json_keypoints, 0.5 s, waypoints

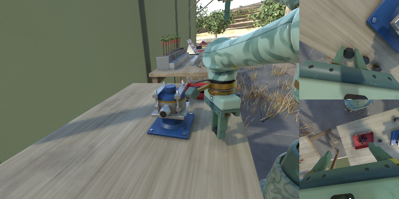R 399 -244 369, 0 0 -100, 0 100 0, 110. L 404 282 41, 1 0 -100, 45 -89 0, 29. Base. Camera 401 707 309, 42 -84 -36, -91 -41 -11
{"right": {"points": [399.3, -243.8, 488.9, 399.2, -308.8, 368.9, 399.2, -178.8, 369.0]}, "left": {"points": [403.7, 282.2, 160.9, 415.4, 260.1, 40.9, 393.4, 304.3, 40.8]}, "base": [0.0, 0.0, 0.000]}

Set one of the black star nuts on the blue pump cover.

{"right": {"points": [398.9, -243.5, 489.5, 398.8, -308.5, 369.5, 398.8, -178.5, 369.6]}, "left": {"points": [426.3, 277.8, 264.3, 445.3, 272.5, 144.3, 407.0, 282.9, 144.3]}, "base": [0.0, -0.1, 0.000]}
